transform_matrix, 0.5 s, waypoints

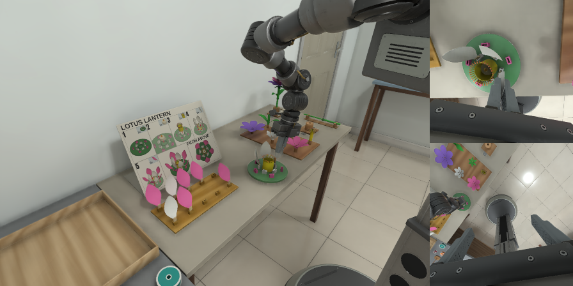R 341 -157 613, 0 0 -100, -20 -98 0, 110. L 420 161 95, -1 19 -98, 5 -98 -19, 5. Base. Camera -318 726 623, 82 -31 -49, -35 -94 0
right matrix: 0.980 -0.198 -0.001 0.341 -0.198 -0.980 0.000 -0.157 -0.001 0.000 -1.000 0.613; gripper: 0.110
left matrix: 0.999 0.053 -0.012 0.420 0.054 -0.980 0.190 0.161 -0.002 -0.191 -0.982 0.095; gripper: 0.005
base: 0.000 0.000 0.000

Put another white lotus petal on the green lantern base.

left matrix: 0.999 0.045 -0.011 0.418 0.046 -0.981 0.190 0.159 -0.002 -0.190 -0.982 0.087; gripper: 0.000
